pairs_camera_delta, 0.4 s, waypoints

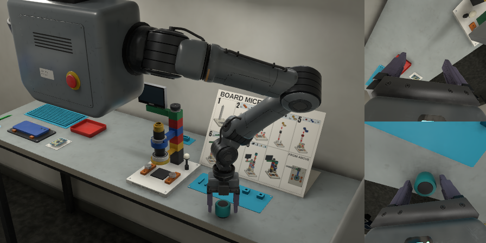R 131 278 1441, 2 90 44, 100 1 -6, 72. L -237 -117 1785, 2 90 44, 1 44 -90, 94. Base. Camera 914, -2 -90 -44

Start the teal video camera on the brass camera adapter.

R: position x=-1 y=+0 z=+0 rotation rx=+0.1 ry=+0.0 rz=+0.0 grip=-33 | L: position x=+0 y=+0 z=+0 | base forward=+0 left=+0 turn_left=+0.0
